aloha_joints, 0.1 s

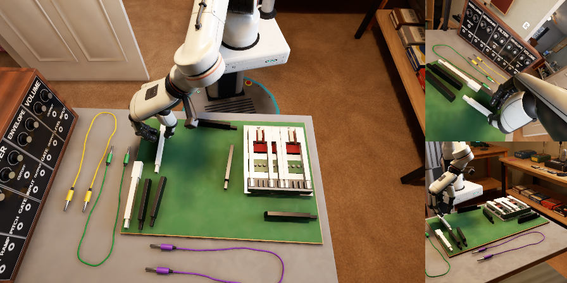R joints 25 16 104 -63 70 81, 508 -356 938, -1 -1 -100, -23 -97 1, 19, tips 21 46 177, 34 87 178, 9 87 178, -14 57 94, -31 55 85. Torso joints 455. Camera 894 -259 1545, -47 7 -88, 20 98 -3
[0.445, 0.281, 1.824, -1.100, 1.217, 1.420, 0.14, 0.021, 0.046, 0.177, 0.034, 0.087, 0.178, 0.009, 0.087, 0.178, -0.014, 0.057, 0.094, -0.031, 0.055, 0.085, 0.455]

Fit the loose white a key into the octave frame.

[0.456, 0.295, 1.838, -1.120, 1.186, 1.456, 0.14, 0.021, 0.046, 0.177, 0.034, 0.087, 0.178, 0.009, 0.087, 0.178, -0.014, 0.057, 0.094, -0.030, 0.055, 0.085, 0.455]
